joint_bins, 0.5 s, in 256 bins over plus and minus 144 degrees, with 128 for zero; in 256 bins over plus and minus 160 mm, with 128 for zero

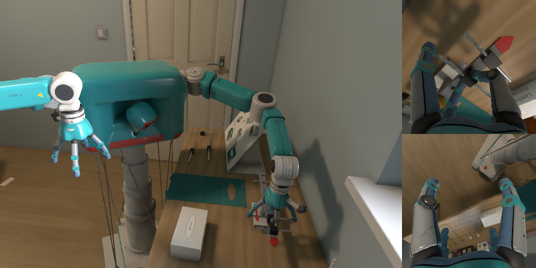R joints 90 66 -61 127 109 -95 4, 337 -200 332, -1 0 -100, 20 98 0, 126, tips 0 -73 123, 72 0 123, 0 72 123, -72 0 123. L joints 71 53 -78 64 -89 75 -3, 565 361 106, 0 0 -100, 88 -47 0, 13, tips 0 12 121, 77 0 121, 0 -14 122, -78 0 120. Torso joints 461. Base. Camera 1049 -148 780, -79 37 -49, 39 92 5

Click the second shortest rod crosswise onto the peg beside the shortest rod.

128 128 128 128 128 128 128 255 128 128 128 128 128 128 128 128 128 128 128 128 129 129 128 129 128 129 128 0 128 128 128 128 128 128 128 127 127 128 128 128 128 128 128 128
